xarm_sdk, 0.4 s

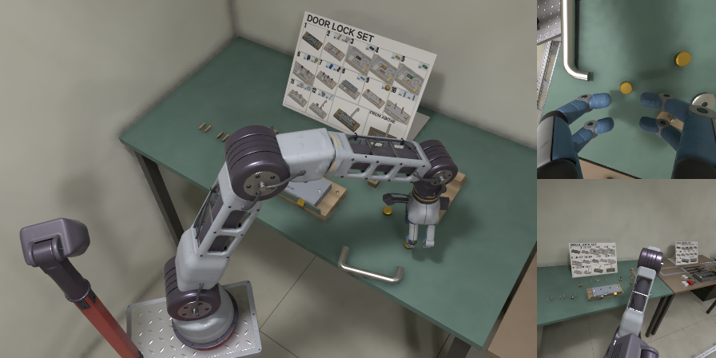R 341 -555 66, 0 1 -100, 96 -29 -1, 35, tips 19 -26 130, 18 25 130, -18 25 131, -18 -25 131. Base. Camera -295 -185 1143, 64 -3 -77, -17 -98 -10
arm.set_servo_cartesian([340.8, -554.8, 66.5, -179.7, -0.8, 73.1])
arm.set_gripper_position(234)
arm.move_thumb(18.6, -26.0, 130.5)
arm.move_index(18.4, 24.7, 130.3)
arm.move_middle(-18.4, 24.8, 130.6)
arm.move_ring(-18.4, -25.2, 130.6)
base.move(0.0, 0.0, 0.0)

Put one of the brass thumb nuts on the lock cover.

arm.set_servo_cartesian([338.4, -556.3, 43.1, -179.9, -0.5, 73.2])
arm.set_gripper_position(236)
arm.move_thumb(18.6, -25.6, 130.5)
arm.move_index(18.4, 25.0, 130.3)
arm.move_middle(-18.4, 25.1, 131.2)
arm.move_ring(-18.4, -25.4, 130.5)
base.move(-0.1, 0.0, 0.0)
